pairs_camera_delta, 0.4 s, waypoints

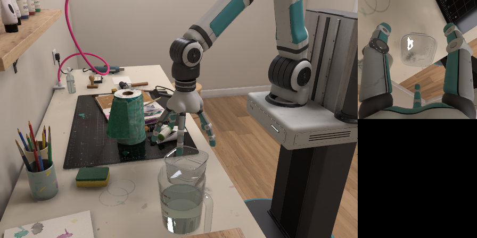R 17 50 942, -1 91 42, 99 -6 14, 158, tips 0 -90 147, 85 -27 147, 53 73 147, -53 73 147, -86 -28 146. Camera 602, 0 -91 -42

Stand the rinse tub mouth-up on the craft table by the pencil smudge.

position x=+0 y=-4 z=-2 rotation rx=+0.1 ry=+0.1 rz=-0.1 thumb thumb_x=+0 thumb_y=+1 thumb_z=+0 index index_x=+1 index_y=+0 index_z=+0 middle middle_x=+0 middle_y=+0 middle_z=+0 ring ring_x=+0 ring_y=-1 ring_z=+0 little little_x=+0 little_y=+0 little_z=+0
